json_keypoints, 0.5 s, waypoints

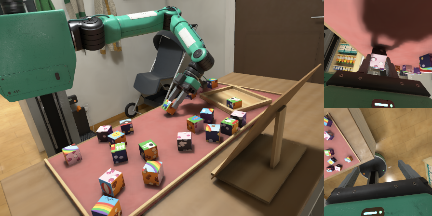R 515 -198 330, 0 0 -100, 0 -100 0, 110. L 381 439 50, -1 -73 -68, 100 -1 -1, 40. Base. Camera 1077 72 385, -83 38 -41, 46 88 -11
{"right": {"points": [515.4, -197.9, 450.1, 515.2, -133.2, 330.0, 515.1, -263.2, 330.3]}, "left": {"points": [382.5, 526.1, 131.9, 410.9, 438.3, 49.6, 351.4, 438.8, 50.0]}, "base": [0.0, 0.0, 0.000]}

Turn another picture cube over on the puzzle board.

{"right": {"points": [515.0, -198.2, 450.3, 514.9, -133.3, 330.3, 514.8, -263.3, 330.4]}, "left": {"points": [382.7, 546.6, 112.0, 418.6, 459.0, 29.4, 343.8, 459.7, 30.0]}, "base": [-0.1, 0.1, -0.001]}
